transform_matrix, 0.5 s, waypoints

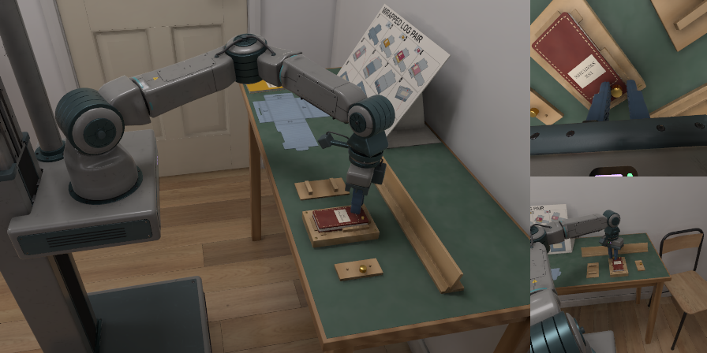R 607 -176 48, 0 0 -100, 54 84 0, 21. Base. Camera 251 -886 715, 16 78 -61, 98 -20 0
matrix: -0.839 0.543 0.004 0.607 0.543 0.839 -0.002 -0.176 -0.005 0.000 -1.000 0.048; gripper: 0.021
base: 0.000 0.000 0.000

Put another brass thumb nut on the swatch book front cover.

matrix: -0.915 -0.404 0.003 0.607 -0.404 0.915 0.003 -0.176 -0.004 0.002 -1.000 0.050
